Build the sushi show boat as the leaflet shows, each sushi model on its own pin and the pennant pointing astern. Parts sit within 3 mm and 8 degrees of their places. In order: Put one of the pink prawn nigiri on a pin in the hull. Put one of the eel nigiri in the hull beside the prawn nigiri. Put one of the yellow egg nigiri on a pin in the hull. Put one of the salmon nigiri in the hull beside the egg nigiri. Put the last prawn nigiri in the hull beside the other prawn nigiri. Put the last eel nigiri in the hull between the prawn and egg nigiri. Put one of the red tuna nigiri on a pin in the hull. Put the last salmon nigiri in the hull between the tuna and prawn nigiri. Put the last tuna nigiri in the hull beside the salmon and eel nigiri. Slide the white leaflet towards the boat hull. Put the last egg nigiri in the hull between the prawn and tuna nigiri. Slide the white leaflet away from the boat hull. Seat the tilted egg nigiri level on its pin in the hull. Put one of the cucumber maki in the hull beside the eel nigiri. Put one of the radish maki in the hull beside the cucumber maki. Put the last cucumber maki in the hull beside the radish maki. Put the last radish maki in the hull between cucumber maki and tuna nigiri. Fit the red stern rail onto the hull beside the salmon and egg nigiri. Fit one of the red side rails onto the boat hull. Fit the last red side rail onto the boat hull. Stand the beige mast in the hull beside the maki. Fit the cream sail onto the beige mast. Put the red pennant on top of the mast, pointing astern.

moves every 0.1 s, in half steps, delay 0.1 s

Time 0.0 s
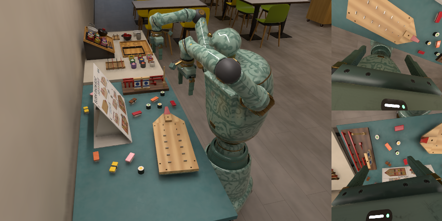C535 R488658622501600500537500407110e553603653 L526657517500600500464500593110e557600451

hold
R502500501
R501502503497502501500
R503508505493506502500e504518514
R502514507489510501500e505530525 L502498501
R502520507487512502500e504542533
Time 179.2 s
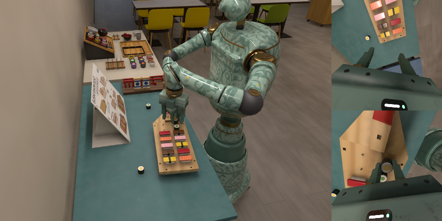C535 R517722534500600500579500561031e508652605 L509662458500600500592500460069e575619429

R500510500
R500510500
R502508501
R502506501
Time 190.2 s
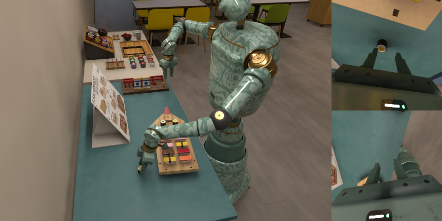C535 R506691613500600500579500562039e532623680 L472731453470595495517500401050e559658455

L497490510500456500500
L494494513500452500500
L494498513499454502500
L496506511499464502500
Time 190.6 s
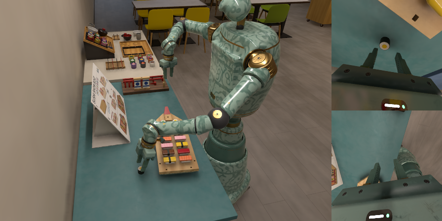C535 R506691613500600500579500562039e532623680 L471729455473595487544500410050e556658458

L498512506499476502500
L499508502500488500500
hold
hold
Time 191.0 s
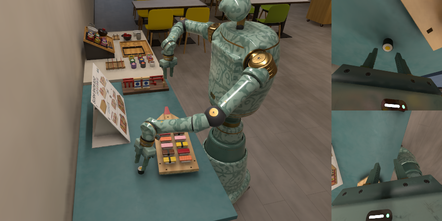C535 R506691613500600500579500562039e532623680 L471731456475595481561500421050e554659462

hold
L502522501
L504544499
L504544499
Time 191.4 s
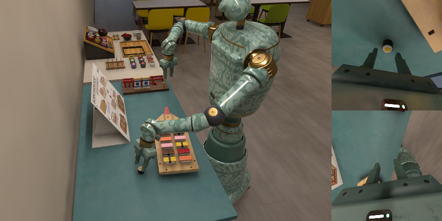C535 R506691613500600500579500562039e532623680 L471734456475595482561500421050e554659462

L500526500
L500514500
hold
hold
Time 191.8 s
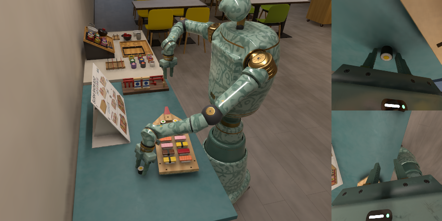C535 R506691613500600500579500562039e532623680 L471739456475595482561500421050e552661467

L501498498498500499477
hold
hold
hold
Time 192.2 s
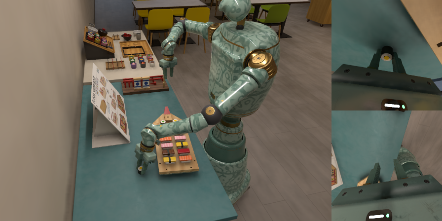C535 R506691613500600500579500562039e532623680 L471739456476595481561500421031e552660467

hold
L502498501500500500495
hold
hold
L500500500
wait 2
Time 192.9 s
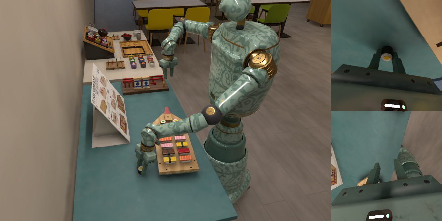C535 R506691613500600500579500562039e532623680 L471739456476595481561500421031e552660467

L501476503
L505452510500498500500e514488462
L515430532502490501500
L526424558502484501500
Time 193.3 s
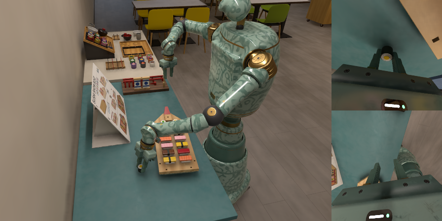C535 R506691613500600500579500562039e532623680 L471735457476595480561499421031e553660463

L535428582500480500500
L541440595501476498500
L545456602501474498500
L546466607501472498500
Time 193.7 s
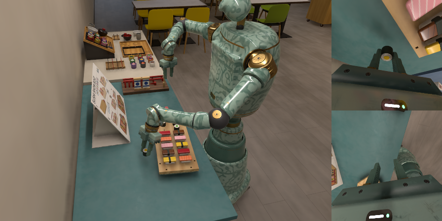C535 R506691613500600500579500562039e532623680 L478720472478595478571500430031e557659458

L548474612500470500500
L550482612500470500500
L550492612501474498500
L548498612501476498500
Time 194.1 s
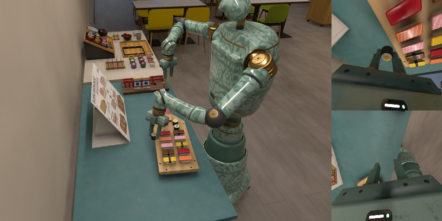C535 R506691613500600500579500562039e532623680 L489714497483595473585500448031e554663467

L546510607501480498500
L541520595500484500500
L530530564500490500500
L515532532502494501500
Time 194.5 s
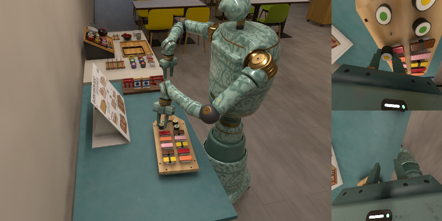C535 R506691613500600500579500562039e532623680 L497716516487595471591500459031e552666477

L507524513
hold
L500500500
hold
